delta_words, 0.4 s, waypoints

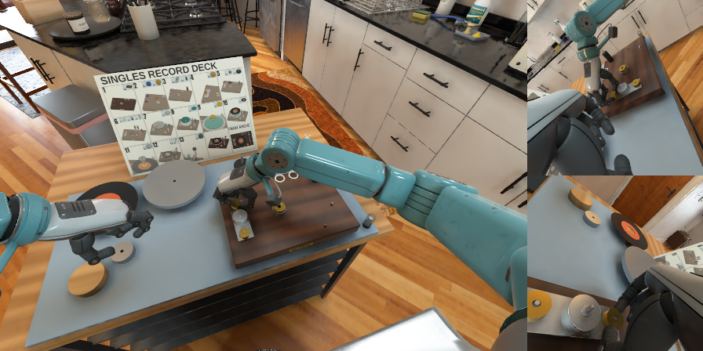R -70 500 339, 0 100 0, -98 0 20, 9, tips 17 29 107, 18 63 108, 7 44 67. L -242 387 179, 0 100 0, -74 0 -68, 19, tips 17 -23 106, 17 -70 108, 6 -44 74. Base. Head -18 49. Camera 561, 0 75 66, 100 0 0

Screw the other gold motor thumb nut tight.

R down 1 near 1 cw 2 open 2t500498500i500501500m500500501 L left 1 open 1t500500500i500500500m500500500 B500500500
